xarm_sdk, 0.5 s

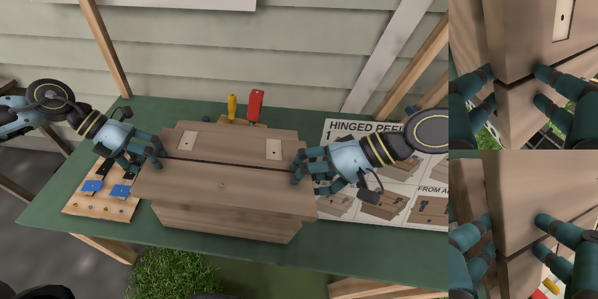R 389 -120 210, 0 66 -75, 0 75 66, 37, tips 19 -34 131, 19 19 128, -19 18 128, -19 -35 132. L 391 211 204, -1 -71 -70, 0 -70 71, 34, tips 19 18 128, 19 -32 131, -19 -32 131, -19 19 128. Base. Head 8 49. Camera 132 12 579, 65 9 -76, 14 -99 0
right.set_servo_cartesian([388.7, -120.4, 209.9, 138.4, 0.1, 179.7])
right.set_gripper_position(281)
right.move_thumb(18.8, -34.1, 130.9)
right.move_index(18.6, 19.1, 128.2)
right.move_middle(-18.6, 17.8, 127.9)
right.move_ring(-18.6, -34.7, 131.9)
left.set_servo_cartesian([390.9, 211.0, 204.4, 134.8, 0.4, -0.1])
left.set_gripper_position(262)
left.move_thumb(18.5, 18.1, 127.8)
left.move_index(18.6, -32.4, 131.3)
left.move_middle(-18.6, -32.1, 131.3)
left.move_ring(-18.6, 19.2, 128.4)
base.move(0.0, 0.0, 0.0)
head.move(7.9, 49.0)

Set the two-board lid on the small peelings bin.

right.set_servo_cartesian([391.0, -123.8, 174.9, 139.5, 1.2, 180.6])
right.set_gripper_position(170)
right.move_thumb(18.6, -9.4, 124.6)
right.move_index(18.6, -5.5, 117.8)
right.move_middle(-18.6, -5.8, 117.2)
right.move_ring(-18.6, 5.2, 117.4)
left.set_servo_cartesian([391.1, 201.2, 173.5, 137.5, -0.7, 0.0])
left.set_gripper_position(147)
left.move_thumb(18.6, 3.6, 122.8)
left.move_index(18.6, 6.5, 116.2)
left.move_middle(-18.6, 6.1, 116.3)
left.move_ring(-18.6, -6.5, 117.3)
base.move(0.1, 0.1, 0.0)
